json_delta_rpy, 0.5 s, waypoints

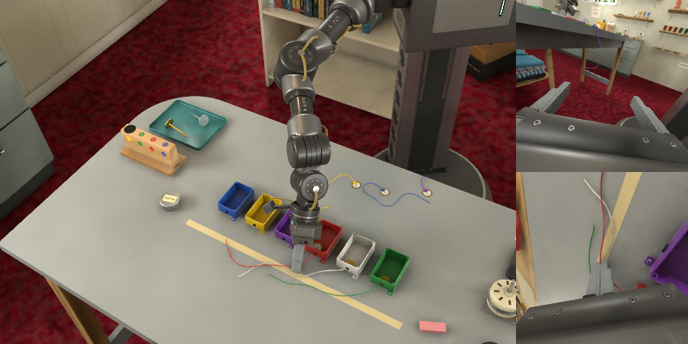R 723 -564 867, 51 -23 -83, -85 1 -53, 0. L 473 138 745, -14 -98 -13, -99 14 -3, 110. Camera 1514 -609 2062, -68 -2 -73, 7 99 -8

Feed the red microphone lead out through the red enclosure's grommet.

{"right": {"position": {"x": -0.6, "y": 1.3, "z": -0.2}, "rotation": {"roll": -0.7, "pitch": -0.2, "yaw": -0.5}, "grip": 0.16}, "left": {"position": {"x": 0.4, "y": -0.5, "z": -0.2}}}
